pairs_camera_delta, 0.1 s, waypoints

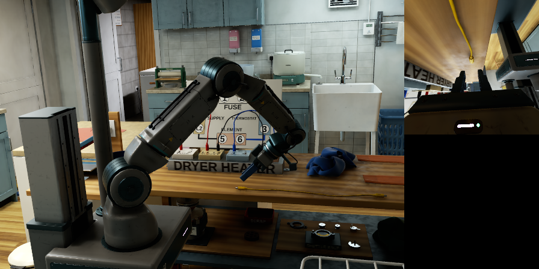R 148 140 1448, -65 67 37, -27 25 -93, 29. Base. Camera 556, -5 -97 -25

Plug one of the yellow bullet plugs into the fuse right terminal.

position x=+0 y=+5 z=+1 rotation rx=+0.0 ry=-0.1 rz=-0.2 | base forward=+0 left=+0 turn_left=+0.0
